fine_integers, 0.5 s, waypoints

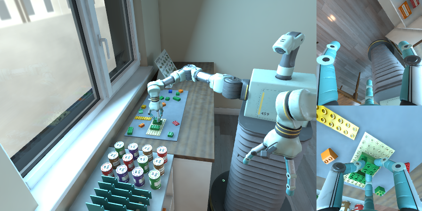R 64 -682 54, 0 2 -100, -20 98 2, 27, tips 0 -19 144, 20 10 145, -21 10 145. L 510 -13 320, 0 0 -100, 0 -100 0, 142, tips 0 82 147, 71 -41 147, -71 -41 147. Base. Camera 1050 -119 841, -75 -42 -51, -45 89 -7
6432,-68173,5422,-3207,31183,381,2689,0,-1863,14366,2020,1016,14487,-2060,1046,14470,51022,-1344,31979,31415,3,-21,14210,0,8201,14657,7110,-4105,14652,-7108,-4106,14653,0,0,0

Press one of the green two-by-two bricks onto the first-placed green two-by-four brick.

6405,-68182,4688,-3211,31221,438,1108,0,-63,13466,-881,-484,12687,840,-454,12770,51056,-1518,31950,31444,4,-35,14210,0,8202,14656,7110,-4105,14652,-7108,-4106,14653,1,1,3
